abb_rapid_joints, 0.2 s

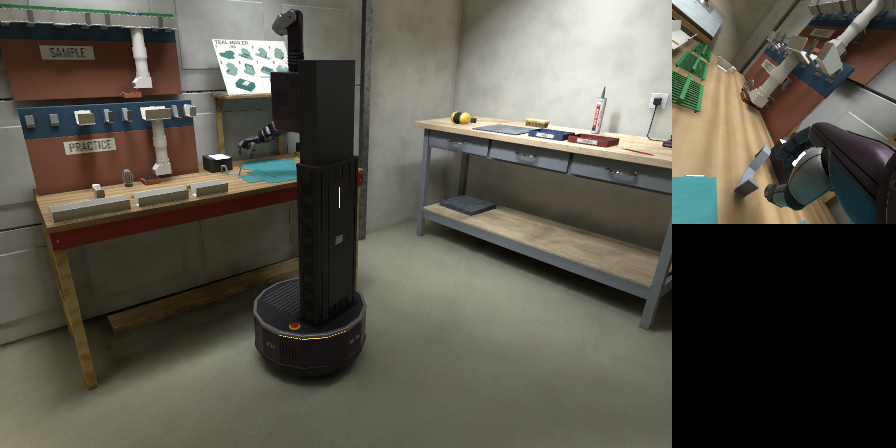R joints 55 55 -85 103 16 -18 54, 527 -123 845, 31 23 -92, 75 54 39, 30, tips 13 18 104, 20 61 105, 5 61 105, -9 34 55, -18 33 50. Torso joints 670. Base. Camera -1161 1308 1301, 57 -74 -36, -79 -61 1
MoveAbsJ [54.5,55.1,-85.2,103.0,16.0,-18.0,54.4], vmax, fine, tool0;
g_MoveTo 30.4;
Set_thumb [12.8,17.7,104.4];
Set_index [19.9,60.6,105.3];
Set_middle [5.1,60.8,105.3];
Set_ring [-8.7,34.0,55.4];
Set_little [-18.3,32.5,50.2];
Set_torso [670.2];
Set_base [0.0,0.0,0.0];

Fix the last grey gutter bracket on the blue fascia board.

MoveAbsJ [52.1,53.1,-83.8,100.6,14.2,-17.4,54.6], vmax, fine, tool0;
g_MoveTo 30.6;
Set_thumb [13.0,17.8,104.4];
Set_middle [4.9,60.7,105.0];
Set_ring [-8.7,34.1,55.4];
Set_little [-18.1,32.5,50.3];
